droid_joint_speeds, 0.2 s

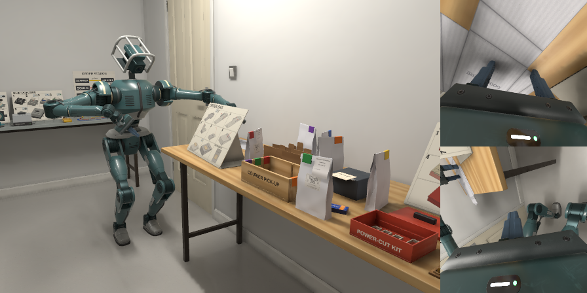R joints 65 68 -74 127 -78 50 -125, 365 -120 84, 7 70 -71, -8 -70 -71, 0. L joints 86 45 -97 56 -87 79 -146, 580 392 13, 1 0 -100, 37 -93 0, 75. Torso joints 277. Base. Camera 2134 -792 435, -79 56 -22, 58 81 0

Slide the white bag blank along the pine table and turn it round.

[0.01, 0.01, 0.01, 0.00, 0.02, 0.01, 0.00, 1.00, 0.10, 0.39, -0.12, 0.78, -0.05, -0.06, 0.85, 0.32, -0.007, 0.000, 0.000, 0.00]
